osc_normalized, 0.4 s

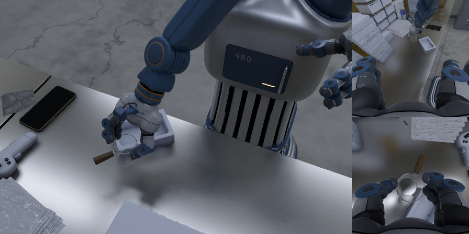R 563 -193 132, 54 -24 -81, -29 -95 9, 44, tips 0 -34 116, 15 30 116, -15 36 117. L 381 142 320, 47 -75 -47, -87 -48 -11, 115, tips 0 72 116, 15 -71 117, -15 -71 117. Camera 949 105 780, -59 -27 -76, -41 91 0

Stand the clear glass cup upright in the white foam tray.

[-0.529, -0.010, -0.026, -0.006, -0.003, -0.184, 0.54, 0.000, 0.021, -0.003, 0.000, -0.025, -0.005, 0.000, -0.011, -0.004, 0.000, 0.000, 0.000, 0.000, 0.000, 0.000, -1.00, 0.000, 0.000, 0.000, 0.000, 0.000, 0.000, 0.000, 0.000, 0.000]
